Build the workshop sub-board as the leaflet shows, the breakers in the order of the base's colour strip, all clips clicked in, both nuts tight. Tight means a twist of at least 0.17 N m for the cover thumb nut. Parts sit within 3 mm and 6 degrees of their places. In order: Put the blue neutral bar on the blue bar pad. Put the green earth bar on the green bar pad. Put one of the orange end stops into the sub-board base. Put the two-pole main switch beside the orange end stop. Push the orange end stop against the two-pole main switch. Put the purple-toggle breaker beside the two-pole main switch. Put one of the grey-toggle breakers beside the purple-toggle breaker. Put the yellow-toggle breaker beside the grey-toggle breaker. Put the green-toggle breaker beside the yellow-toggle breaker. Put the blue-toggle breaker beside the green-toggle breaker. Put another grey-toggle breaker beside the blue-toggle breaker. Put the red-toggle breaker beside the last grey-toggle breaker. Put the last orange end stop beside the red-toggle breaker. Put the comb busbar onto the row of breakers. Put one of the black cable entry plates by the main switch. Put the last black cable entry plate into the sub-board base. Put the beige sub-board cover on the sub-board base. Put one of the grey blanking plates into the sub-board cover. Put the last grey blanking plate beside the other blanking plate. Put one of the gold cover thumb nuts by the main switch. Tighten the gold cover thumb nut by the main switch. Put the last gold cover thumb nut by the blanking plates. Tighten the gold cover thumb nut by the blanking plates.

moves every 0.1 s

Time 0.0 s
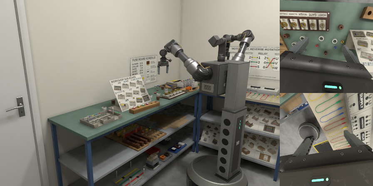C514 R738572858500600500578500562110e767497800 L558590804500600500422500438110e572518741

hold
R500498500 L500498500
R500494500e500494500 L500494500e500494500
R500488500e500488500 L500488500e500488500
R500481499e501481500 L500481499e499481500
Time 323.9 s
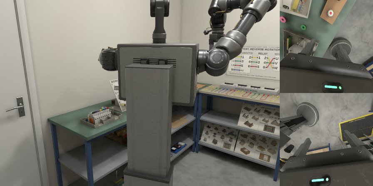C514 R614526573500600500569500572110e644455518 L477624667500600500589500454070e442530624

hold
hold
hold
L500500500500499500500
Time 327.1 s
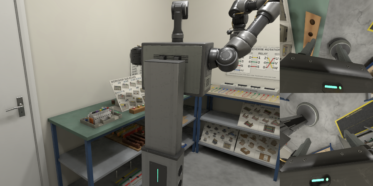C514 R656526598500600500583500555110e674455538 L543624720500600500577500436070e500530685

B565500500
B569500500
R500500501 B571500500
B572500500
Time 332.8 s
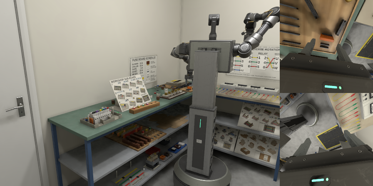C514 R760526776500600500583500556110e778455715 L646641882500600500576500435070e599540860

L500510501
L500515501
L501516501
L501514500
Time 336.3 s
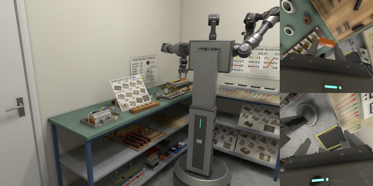C514 R760526776500600500583500556110e778455715 L623619868500600500600500505048e570526855

L498499499500498500500
hold
hold
hold
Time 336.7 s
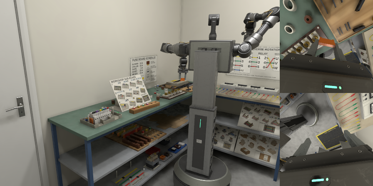C514 R760526776500600500583500556110e778455715 L623619868500600500600500506048e569526855

B498500501
B492500505
B482500510
B472500517
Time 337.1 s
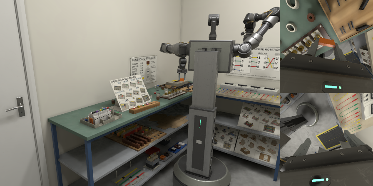C514 R757527775499600499582501557110e776455714 L618620864500600499600500508048e566526851

B463499522
L496498496 B455499527
R497498497 B448499530
B441498533
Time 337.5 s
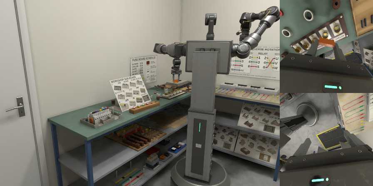C514 R742526765500600500577500563110e768455707 L597619843500600500599500516048e548526829

B436498538
B432497539
R499499498 B429497540
B427497541
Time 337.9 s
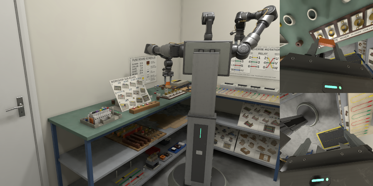C514 R723526750500600500569500572110e755455696 L569619811500600500596500527048e523526791

B427497540
B429497540
B432497539
B435498536
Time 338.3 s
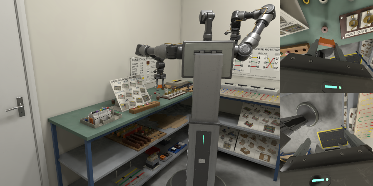C514 R705526732500600500560500580110e744455682 L546619774500600500592500539048e502526749

B439498534
B446498530
B453499528
B462499521
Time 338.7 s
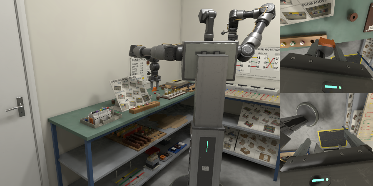C514 R694526717500600500553500584110e736455670 L531619745500600500589499546048e489526715

R502502503 B470499517
R503502504 L502501504 B479499512
B489500505
hold
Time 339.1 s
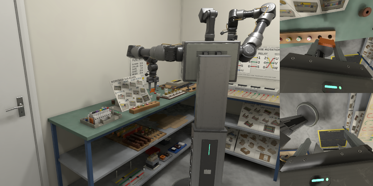C514 R691526711500600500551500586110e734455665 L528619736500600500587500549048e485526701

L501501502
hold
hold
hold
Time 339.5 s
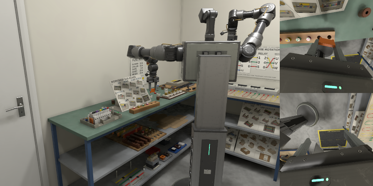C514 R691526713500600499551501586110e734455665 L528619737500600500587500549048e485526701

R499499497
hold
hold
hold
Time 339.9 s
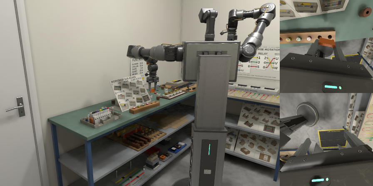C514 R691526712500600500551500586110e733455665 L528619736500600500587500549048e485526701

hold
L499500499
L494499494500496500500
L486500487500491500500
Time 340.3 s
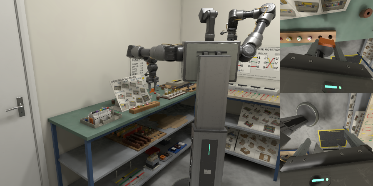C514 R691526712500600500551500586110e734455665 L526619735500600500586500552048e484526700

L474500476500484500500
L463500466500479500500
L456500460500474500500
L454500458500473500500
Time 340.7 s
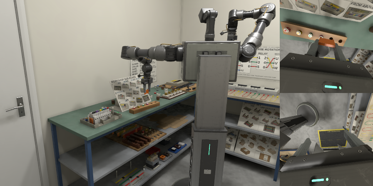C514 R691526712500600500551500586110e734455665 L512619722500600500567500575048e474527686

L455500458500473500500
L456499459499473500500
L456499460499472500500
L456500460500472500500
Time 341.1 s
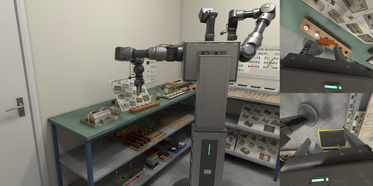C514 R691526712500600500551500586110e734455665 L494619706500600500535500594048e463528663

L455500459500473500500
L454500458500473501500
L455500459500473501500e497503443
L456500459500473500500e498500446
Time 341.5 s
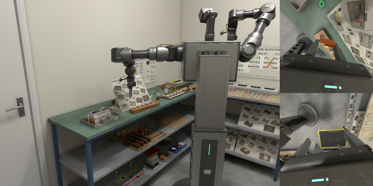C514 R691526712500600500551500586110e734455665 L476619690500600500498500600048e459528640

L456500460500472500500e501495450
L455500458499472500500e504488455
L455500460500473501500
L455500460500473500500
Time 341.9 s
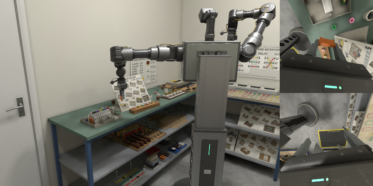C514 R691526712500600500551500586110e734455665 L458619674500600500461500592048e461525621

L455500459500473500500
L457500460500474500500
L460500463499476501500
L466499469499479501500
